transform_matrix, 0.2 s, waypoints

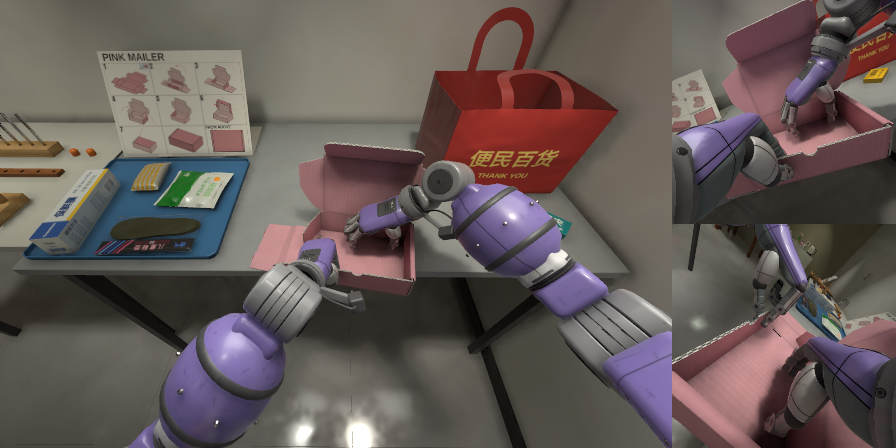R 536 -83 786, 11 1 -99, 6 100 2, 70, tips 15 4 125, 21 89 125, 4 89 125, -12 90 121. L 446 1 808, 16 -24 -96, -99 -2 -16, 0, tips 15 -40 124, 17 -54 126, 6 -45 63, -10 -43 56. Base. Head 0 49. Camera 178 0 1264, 66 0 -75, 0 -100 0
right matrix: -0.993 0.058 0.106 0.536 0.060 0.998 0.012 -0.083 -0.105 0.019 -0.994 0.786; gripper: 0.070; thumb: 0.015 0.004 0.125; index: 0.021 0.089 0.125; middle: 0.004 0.089 0.125; ring: -0.012 0.090 0.121
left matrix: -0.024 -0.986 0.164 0.446 -0.970 -0.016 -0.243 0.001 0.242 -0.165 -0.956 0.808; gripper: 0.000; thumb: 0.015 -0.040 0.124; index: 0.017 -0.054 0.126; middle: 0.006 -0.045 0.063; ring: -0.010 -0.043 0.056
base: 0.000 0.000 0.000
head: -0.001 0.849

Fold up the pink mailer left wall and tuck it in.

right matrix: -0.974 -0.068 0.218 0.539 -0.063 0.998 0.032 -0.088 -0.219 0.018 -0.975 0.785; index: 0.021 0.090 0.125
left matrix: -0.025 -0.986 0.164 0.444 -0.970 -0.016 -0.242 0.001 0.242 -0.165 -0.956 0.808; thumb: 0.015 -0.039 0.123; middle: 0.006 -0.045 0.062
